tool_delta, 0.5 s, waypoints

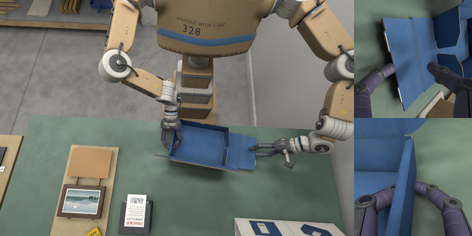R -25 801 102, -1 57 -82, -99 13 10, 3, tips 0 -13 144, 0 7 145. L 355 772 78, -70 71 -8, -70 -66 27, 46, tips 0 29 146, 0 -33 147. Base. Camera 824, 0 96 29, 100 -1 0

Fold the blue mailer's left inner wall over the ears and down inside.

R498497502491500487497t500520490i500473484 L507591498513497498489t500500500i500512499 B500500500
